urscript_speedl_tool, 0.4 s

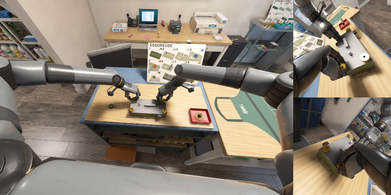R 114 559 399, 0 100 0, -97 0 -23, 17, tips 16 29 123, 25 62 125, 6 62 125, -14 42 56. L -89 560 412, -1 100 1, -99 -1 -11, 17, tips 17 -30 124, 25 -64 124, 6 -63 124, -13 -42 56. Base. Head 6 53. Camera 641, 0 80 60, 100 0 0

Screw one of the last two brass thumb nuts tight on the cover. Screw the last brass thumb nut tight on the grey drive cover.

speedl(in_tool([0.001, -0.001, 0.000, 0.01, -0.02, 1.31]), a=5) # right
rq_move(249) # right
set_thumb([0.000, 0.000, 0.000]) # right
set_index([0.000, 0.000, 0.000]) # right
set_middle([0.000, 0.000, 0.000]) # right
set_ring([0.000, 0.000, 0.000]) # right
speedl(in_tool([-0.001, -0.002, -0.001, 0.01, -0.02, 1.31]), a=5) # left
rq_move(249) # left
set_thumb([0.000, 0.000, 0.000]) # left
set_index([0.000, 0.000, 0.000]) # left
set_middle([0.000, 0.000, 0.000]) # left
set_ring([0.000, 0.000, 0.000]) # left
set_base([0.000, 0.000, 0.000])
set_head([0.00, 0.00])
